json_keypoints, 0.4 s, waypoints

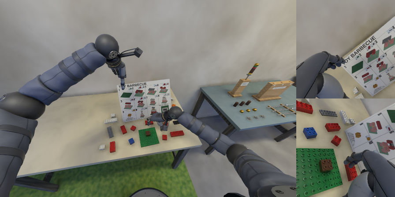R 513 -112 71, 0 1 -100, 60 80 1, 83, tips 15 -3 125, 24 95 125, 6 96 125, -10 40 64, -22 39 59. L 608 58 396, 0 0 -100, -100 0 0, 96, tips 15 12 123, 21 -106 124, 4 -106 125, -13 -107 122, -28 -104 102. Base. Head -8 41. Camera 134 -11 679, 74 -10 -66, -13 -99 0
{"right": {"points": [512.7, -112.7, 190.6, 482.3, -152.9, 70.1, 544.3, -70.7, 71.0], "thumb": [15.0, -2.6, 124.5], "index": [23.6, 95.3, 125.3], "middle": [6.3, 95.6, 125.3], "ring": [-9.9, 39.9, 64.2], "little": [-21.6, 39.2, 58.9]}, "left": {"points": [608.3, 58.3, 515.6, 550.1, 58.2, 395.7, 666.1, 58.3, 395.5], "thumb": [15.1, 12.0, 123.1], "index": [21.1, -105.7, 124.2], "middle": [4.0, -106.2, 125.3], "ring": [-12.5, -106.9, 121.5], "little": [-28.1, -104.4, 102.2]}, "base": [0.0, 0.0, 0.000], "head": [-0.135, 0.724]}

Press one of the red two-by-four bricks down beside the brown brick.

{"right": {"points": [523.5, -143.2, 189.1, 475.9, -161.2, 68.9, 572.2, -125.2, 69.3], "thumb": [15.4, -2.2, 124.4], "index": [23.6, 95.5, 125.3], "middle": [6.3, 95.8, 125.3], "ring": [-9.9, 39.9, 65.6], "little": [-21.2, 39.6, 58.6]}, "left": {"points": [608.0, 58.1, 515.6, 549.9, 58.1, 395.6, 665.9, 58.2, 395.5]}}
